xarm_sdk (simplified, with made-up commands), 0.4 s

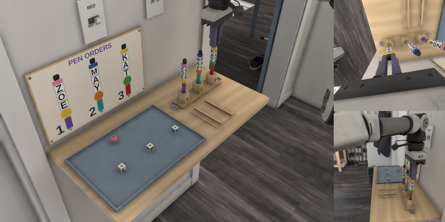R 697 -113 172, 0 0 -100, -4 100 0, 12. Camera 170 684 670, 52 -56 -65, -73 -68 -1
arm.set_servo_cartesian([697.3, -112.6, 172.5, -179.9, -0.1, -178.0])
arm.set_gripper_position(93)

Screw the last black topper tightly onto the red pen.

arm.set_servo_cartesian([697.3, -112.7, 169.5, -180.0, 0.0, -232.5])
arm.set_gripper_position(67)
